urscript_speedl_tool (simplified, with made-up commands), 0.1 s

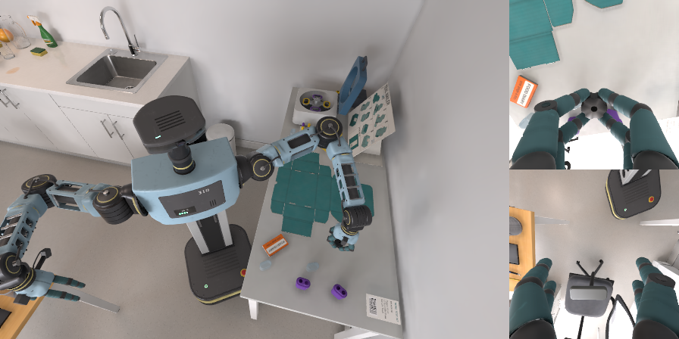R -614 824 170, 0 100 0, 100 0 -2, 112, tips 19 -66 131, 19 66 131, -19 66 131, -19 -66 131. L 319 930 361, 0 100 0, 90 0 -43, 10, tips 19 13 130, 19 -14 130, -19 -12 130, -19 13 130. Base. Camera 1094, -1 79 61, 100 1 0

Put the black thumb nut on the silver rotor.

right: speedl(in_tool([0.003, 0.005, -0.003, 0.00, 0.00, 0.00]), a=5)
right: rq_move(0)
right: set_thumb([0.000, 0.000, 0.000])
right: set_index([0.000, 0.000, 0.000])
right: set_middle([0.000, 0.000, 0.000])
right: set_ring([0.000, 0.000, 0.000])
left: speedl(in_tool([0.010, 0.001, 0.002, 0.00, 0.00, 0.00]), a=5)
left: rq_move(255)
left: set_thumb([0.000, 0.000, 0.000])
left: set_index([0.000, 0.000, 0.000])
left: set_middle([0.000, 0.000, 0.000])
left: set_ring([0.000, 0.000, 0.000])
set_base([-0.090, 0.093, 0.21])
